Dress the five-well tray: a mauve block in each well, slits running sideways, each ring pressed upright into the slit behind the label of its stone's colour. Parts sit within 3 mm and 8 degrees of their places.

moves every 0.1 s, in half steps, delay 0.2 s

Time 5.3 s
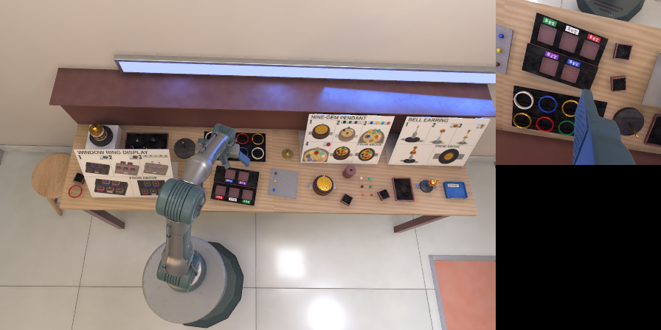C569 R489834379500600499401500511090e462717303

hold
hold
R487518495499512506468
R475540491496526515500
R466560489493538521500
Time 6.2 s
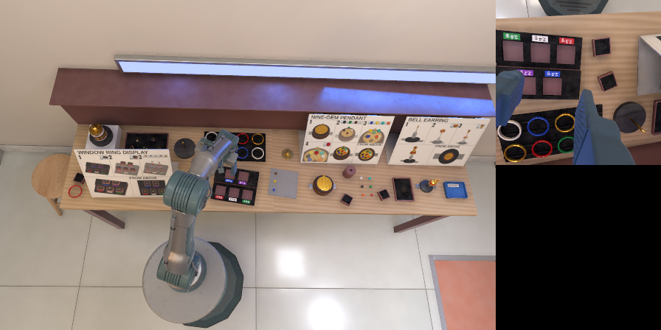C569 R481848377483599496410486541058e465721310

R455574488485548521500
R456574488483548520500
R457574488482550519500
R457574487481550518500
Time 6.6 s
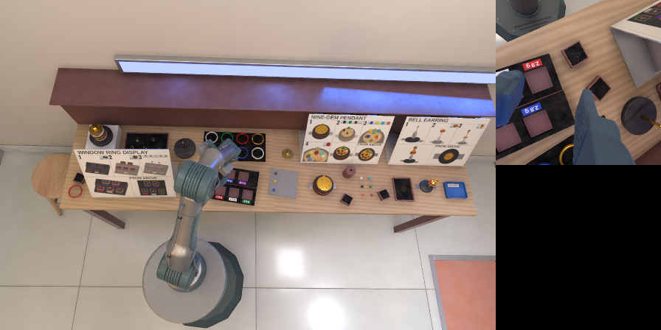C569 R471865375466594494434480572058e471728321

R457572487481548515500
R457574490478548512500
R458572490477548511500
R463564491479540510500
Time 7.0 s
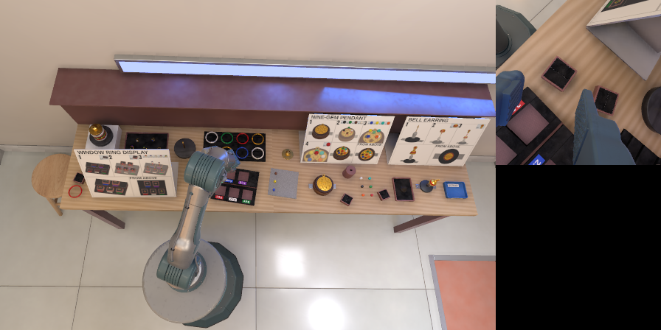C569 R462881373453588496467487593058e475738332

R471548491484530506500
R485526494491518503500
hold
hold
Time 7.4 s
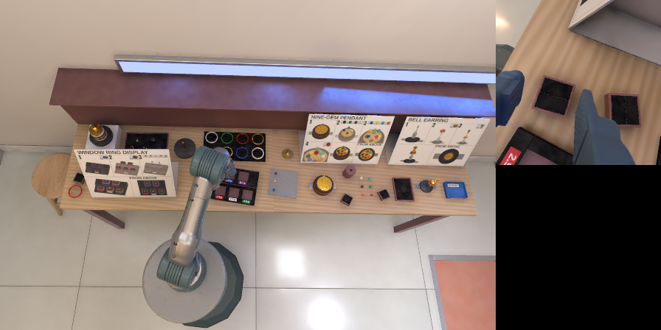C569 R455894371446584497494500600058e478749342

hold
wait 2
R498496498
hold
hold
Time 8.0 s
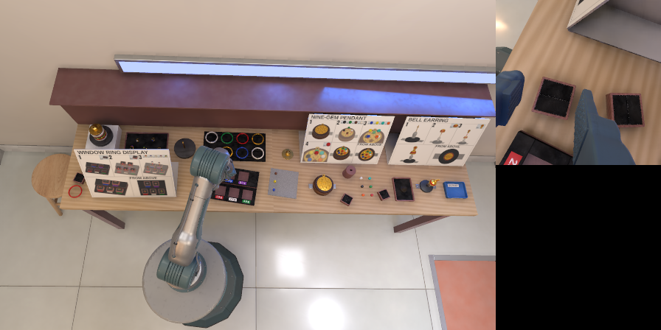C569 R455894371446584497495500600058e478750342

R498496498
hold
R498498498
R494512496
R484536493
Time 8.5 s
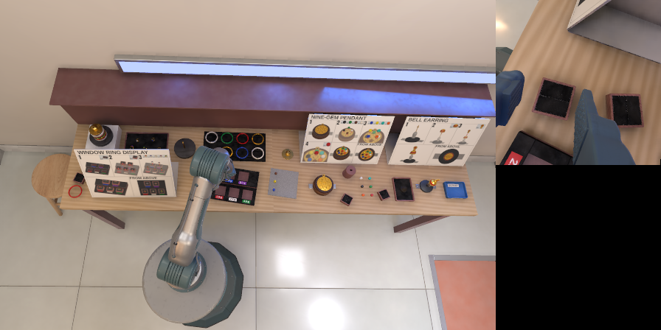C569 R455894371446584497495500600058e478749342

R482548495
R488542497
R494526498
hold
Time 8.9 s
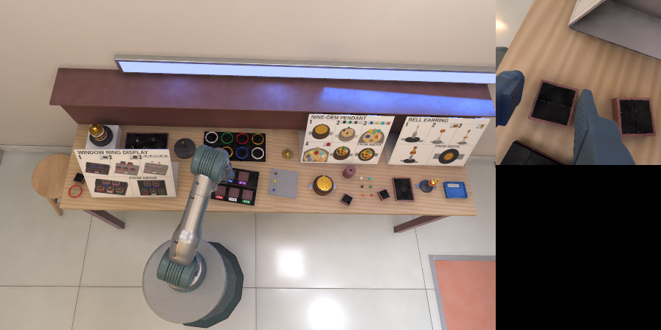C569 R452901370446584497495500600058e478754346

R498500498
hold
R498500498500498500485
hold
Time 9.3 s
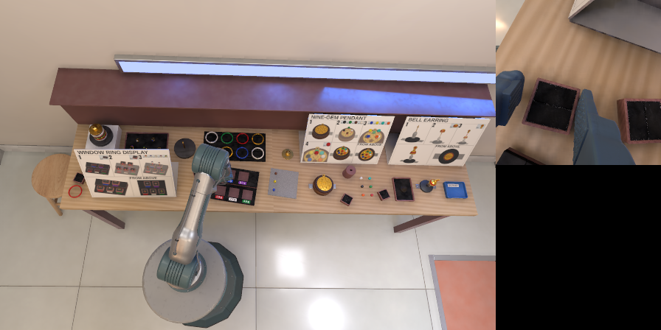C569 R452904370446584497495500600058e478757348

R500498500
hold
hold
hold
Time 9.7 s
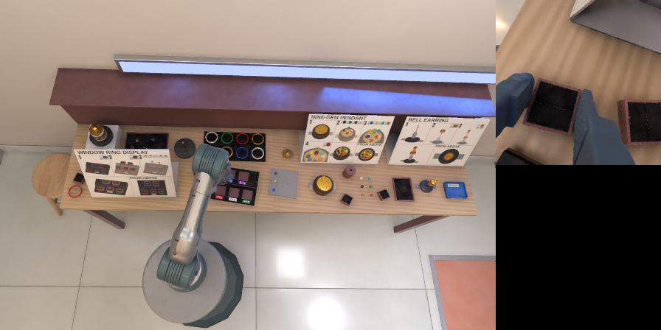C569 R452904370446584497494500600048e478758348

R498498498500500500492
hold
hold
R500480498
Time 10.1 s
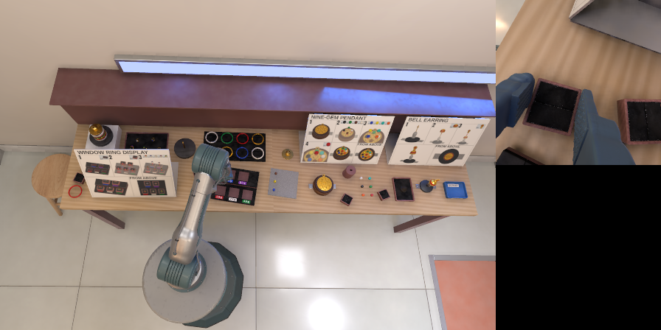C569 R452904370446584497494500600048e478758348

R502464498500504500500
R516454495500518502500
R534458492498534506500
R550470492498548506500
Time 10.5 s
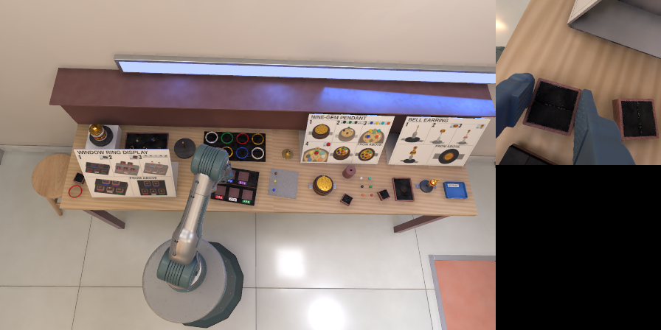C569 R452900370446584498497500600048e477755346

R557486491497554506500
R561494491497556507500
R564496489497556505500
R567496488497556503500
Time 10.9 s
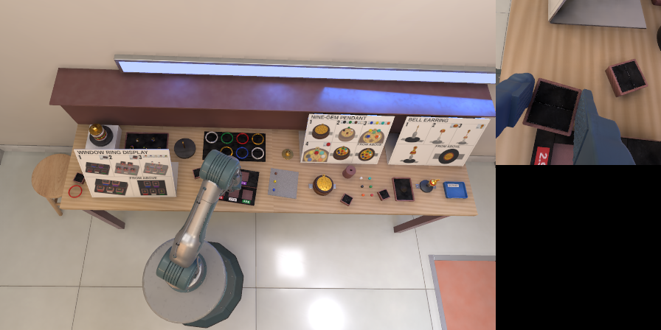C569 R463895369445582516532503595048e486749338

R569494488497558502500
R571494488497558500500
R573494487497556497500
R575496486497556497500
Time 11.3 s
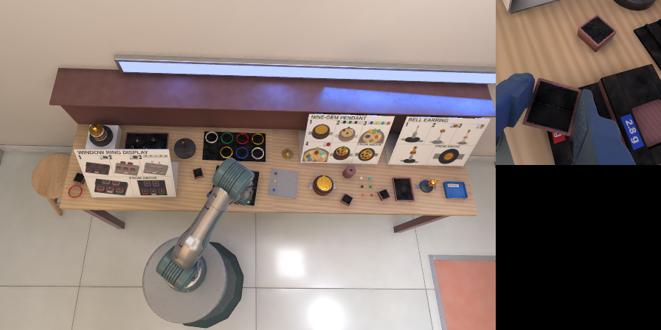C569 R478894367454581537569506572048e497748331

R579496484497558498500
R584494484496558495500
R587494482496556494500
R588494482496556493500
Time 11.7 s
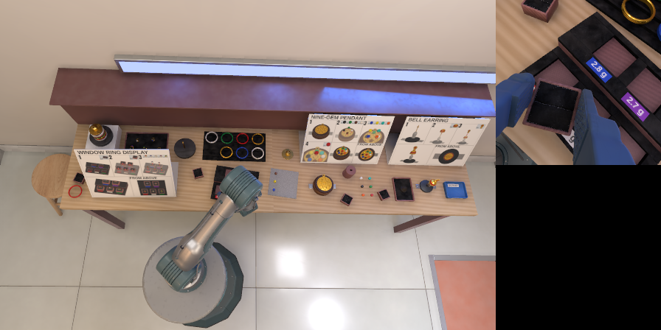C569 R495893364473582551593507537048e504746323

R589494480496556491500
R578494482497548492500
R562494485498536492500
R536494493499520494500
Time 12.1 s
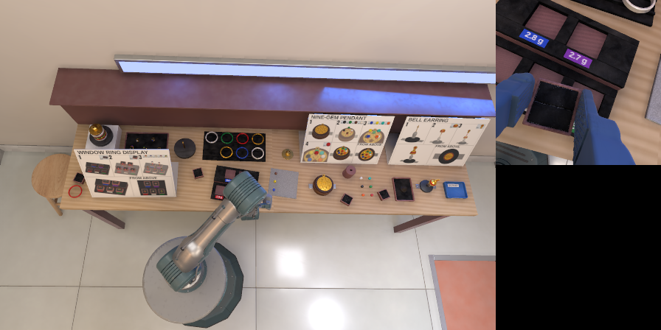C569 R515893360499584554600503497048e506744317

hold
hold
R496498501500500500500
hold
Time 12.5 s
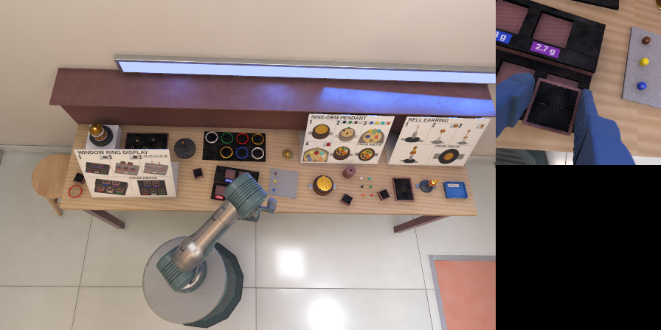C569 R521892358508584553599500484048e507743316

hold
R499506506
R500514512
R501518516
R501518516
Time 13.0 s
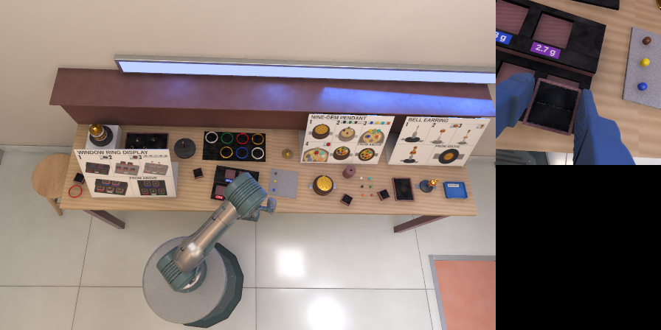C569 R521893359508584553599500484048e507744317

R500516514
R500516512
R499514506
R498510502
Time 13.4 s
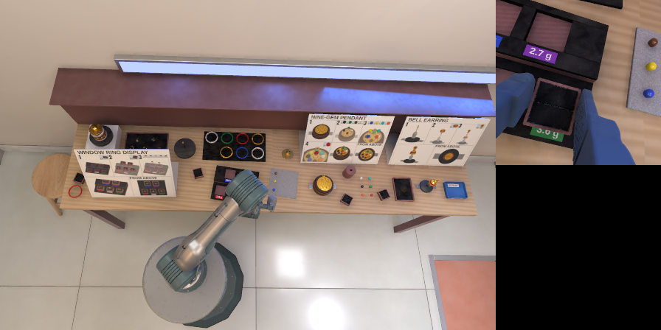C569 R522897363508584553599500484048e508748321

R498506500
R498506498
R498506498
R498504498
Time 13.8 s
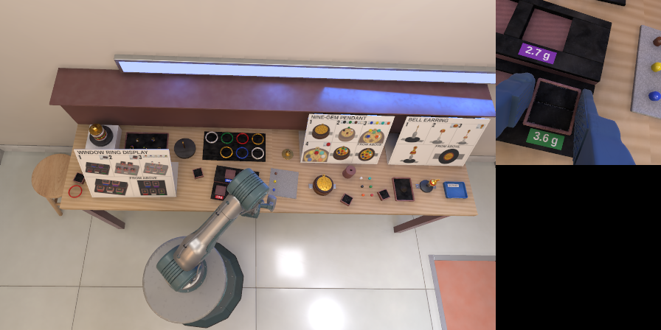C569 R522900364508584553599500484048e509751323

R498502498
hold
hold
R498498498500498500510
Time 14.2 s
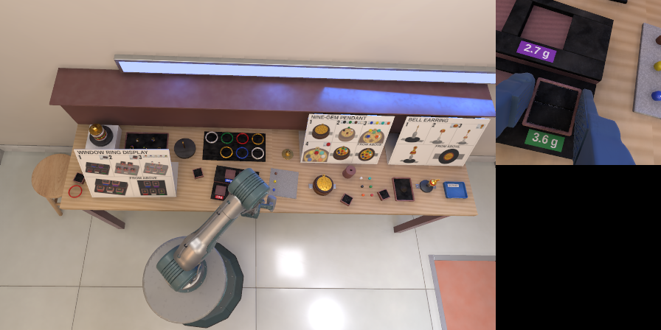C569 R522902364508584553599501484048e510752323

R498498498500498498504
R498498498500500498500
R498498498
hold
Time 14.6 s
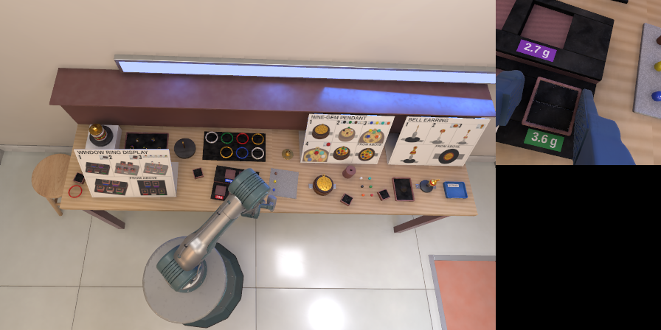C569 R522902364508584553599500485058e510752323

hold
hold
hold
R497486496
R499474494
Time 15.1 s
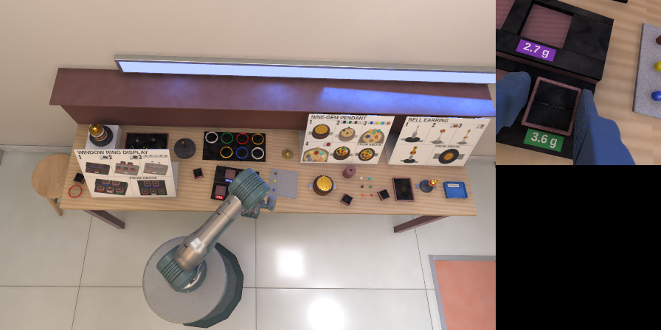C569 R522902364508584553599500485052e510752323

R501462492
R497458492500500500505
R476462502500496502500
R452472516498490502500
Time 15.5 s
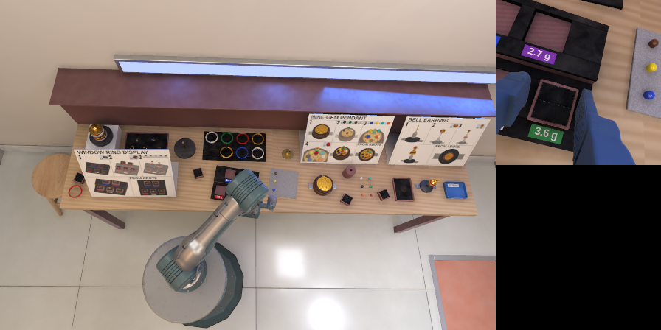C569 R522896363508584553599500485052e508748321

R426486531498486502500
R408496540498482502500
R400502543498480502500
R401502543500480500500
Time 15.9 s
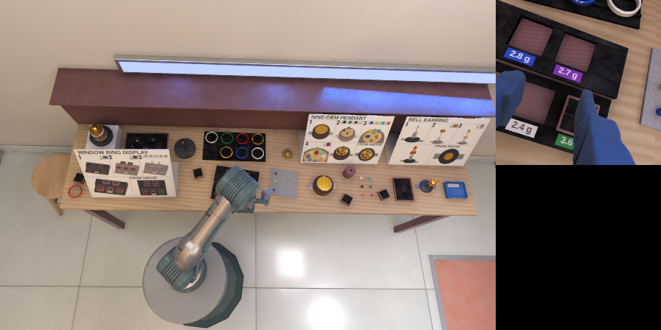C569 R511892368503585553600501492057e501743322

R401504543502480500500
R402504544502480502500
R402502544502480500500
R403500543504478500500
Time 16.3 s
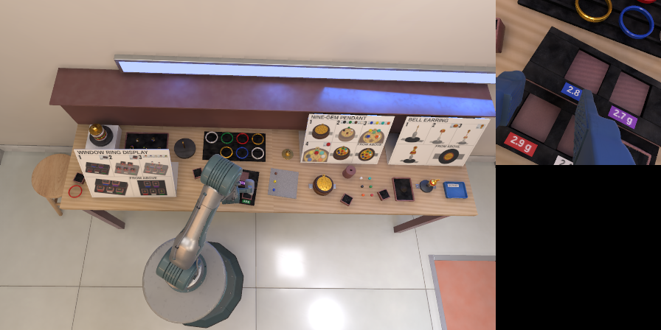C569 R490893377495585552600501507057e488743332

R401502543504478500500
R404502542504480501500
R417502537504484499500
R438500529504488501500
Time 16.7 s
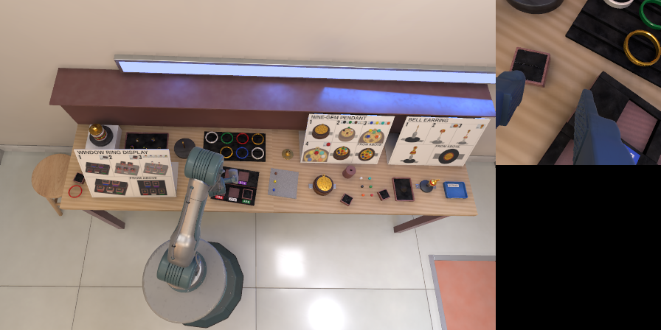C569 R469894387488584552598501522057e474745339

R465498514504494501500
hold
hold
hold
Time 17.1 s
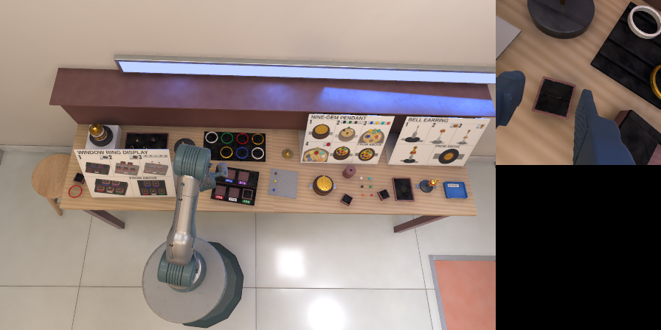C569 R458895392485583553596500529057e465746343

hold
R500498500
hold
R502498501
hold
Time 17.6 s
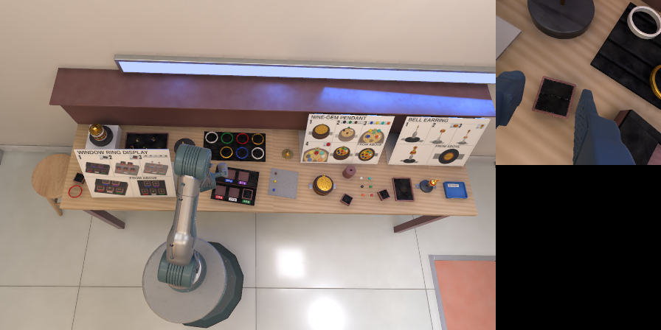C569 R458894392484583553596500529057e465746343

hold
hold
R494520507500498500500
R490544514
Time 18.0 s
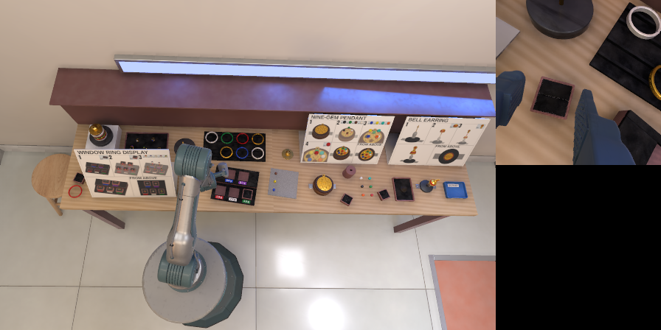C569 R458895393484583553596500529057e465746343

R490548512500498500500
R496534507
R498516499
hold
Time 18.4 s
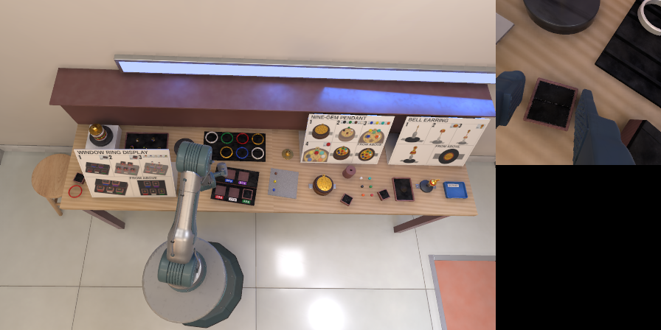C569 R457903395483583553595500530057e465753349

R499498497
R500498500500500500486
hold
hold
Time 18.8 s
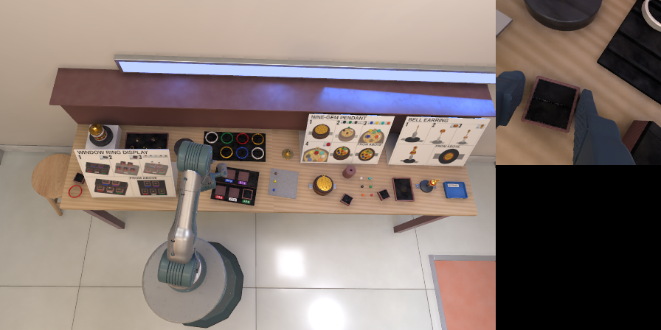C569 R457904395483583553595500530057e465756350

hold
R499498497
hold
R499498497500500500492
hold
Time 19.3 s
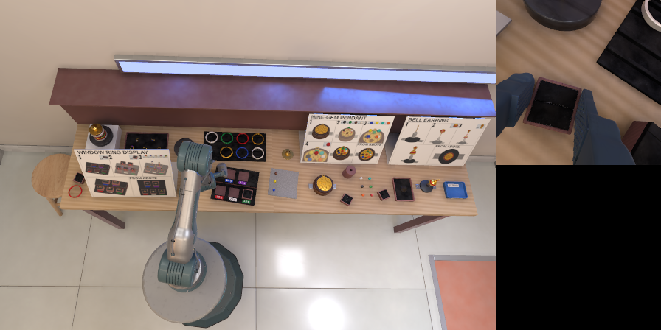C569 R457904395483583553595500530048e465756350

hold
hold
hold
R499498496
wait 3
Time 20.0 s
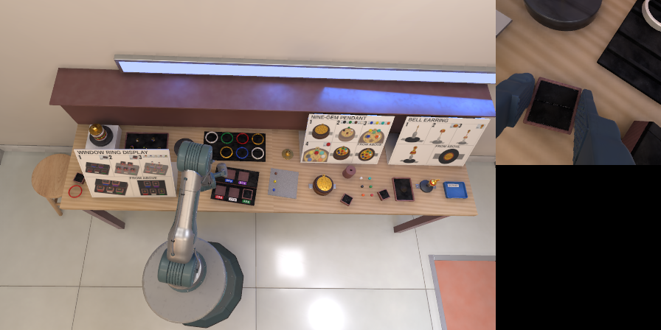C569 R457904395483583553595500530048e465756350

R500482500
R503464497
R517450484500504500500
R536446471500510500500
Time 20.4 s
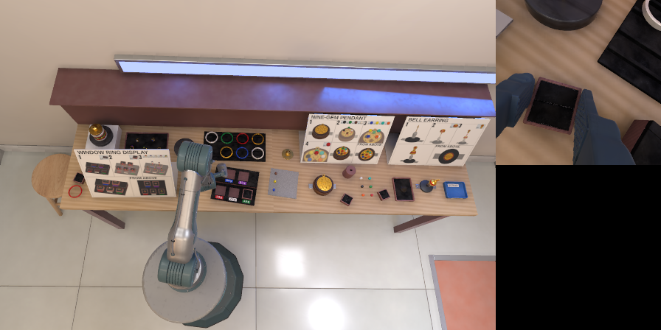C569 R457903395483583553595500530048e465755350

R561456456500516500500
R577472444500520500500
R585488438500522500500
R586496437500524500500
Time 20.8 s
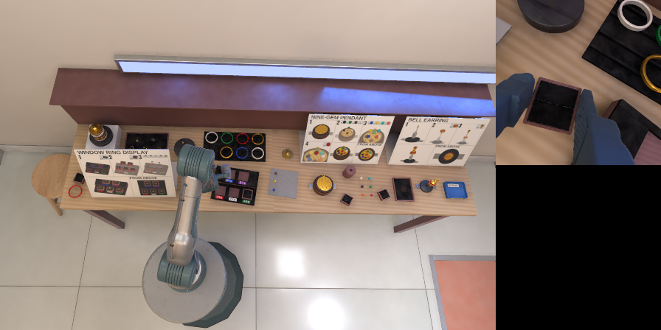C569 R464893390487583554597500524048e469745341

R586498438500524500500
R587498437498526500500
R586504437498526498500
R583510439500526498500
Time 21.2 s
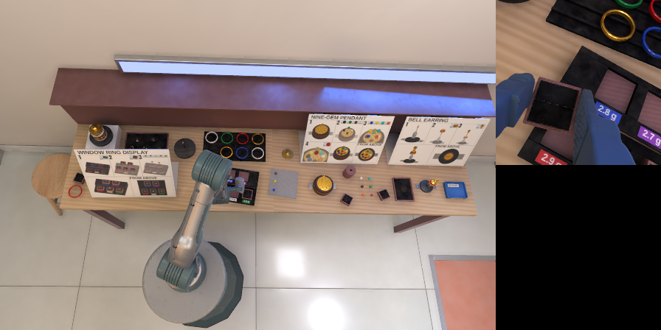C569 R483892377495583556600501507048e483743335

R570512447500522498500
R555510459498518498500
R529506476
R507502491500504498500
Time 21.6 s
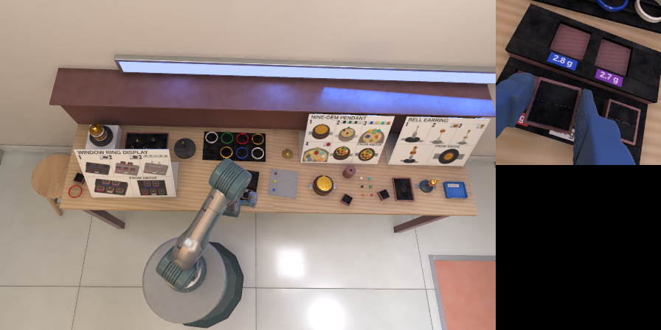C569 R500894364505583556599501489048e496745328

R498498498
hold
R498498500
R499506508
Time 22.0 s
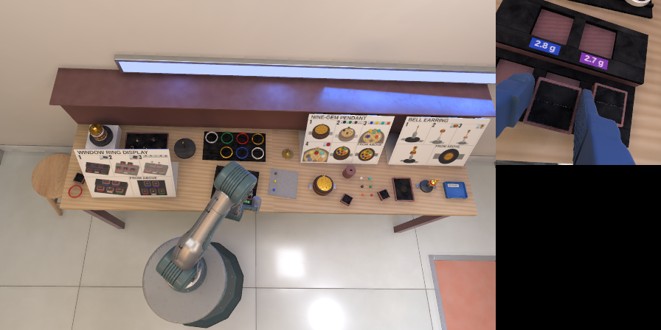C569 R504895361509583555599500484048e499746327

R501514518
R502516524
R502516522
R500512512
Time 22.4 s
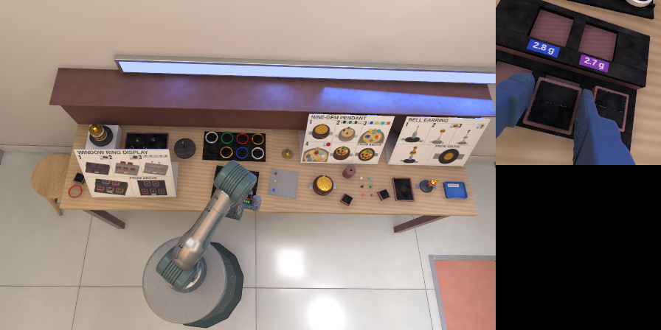C569 R504897363509583555599500484048e499747329

R498508502
R498506498
R498508498
R498506498
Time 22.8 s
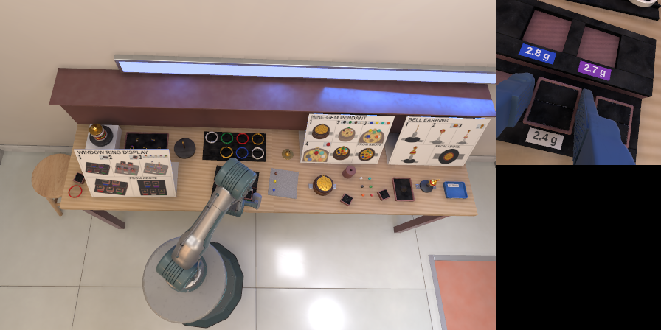C569 R505900367509583555599500484048e499751331

R500504498
R500502498
hold
hold
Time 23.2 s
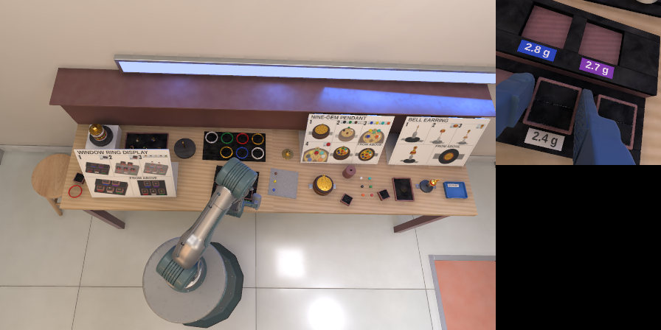C569 R505902366509583555599500484048e500752332

hold
R498498498500500500510
R498498498500500500504
hold
hold
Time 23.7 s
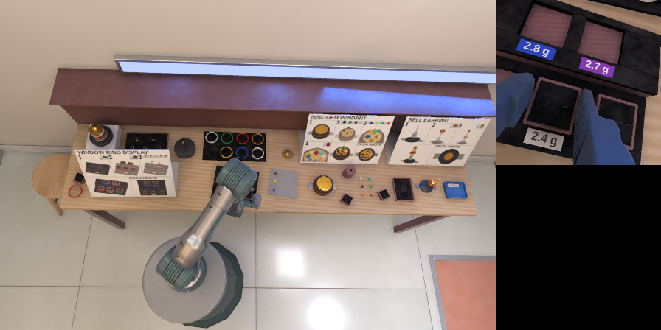C569 R505902366509583555599500484051e500753333

hold
hold
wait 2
R499478494
R501460492
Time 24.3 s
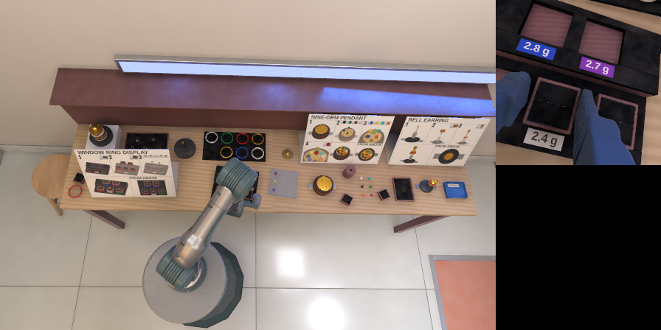C569 R505902366509583555599500484052e500753333

R500450488
R500448490502500500500
R501430494509502494500
R502416498514504488500
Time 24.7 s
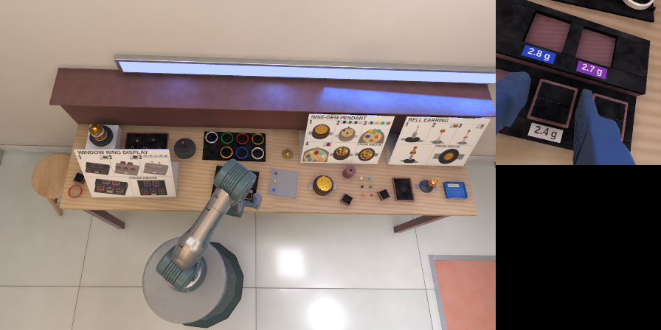C569 R505896365509583555599500484052e498746328

R500438498511502490500
hold
hold
hold
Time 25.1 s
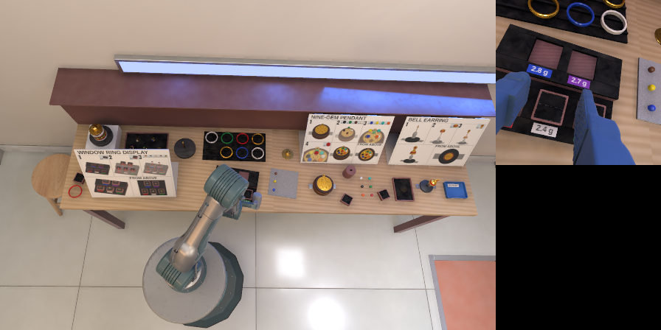C569 R506881364514579560598495483052e492735320

hold
B501495500
B502486500
B503476500
